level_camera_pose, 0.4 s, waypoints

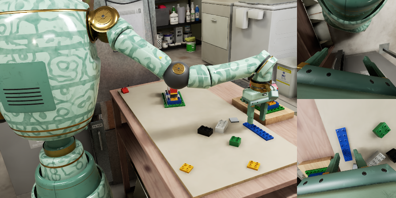R 356 508 885, -1 100 2, -94 0 -35, 43. L -420 659 1181, 0 100 0, -100 0 7, 110. Base. Camera 1321, -3 41 91, 100 8 0
R589627471499600502406500465043 L395665545500600500400500507110 B500500500

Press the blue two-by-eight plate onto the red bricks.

R591628469500600501407500464043
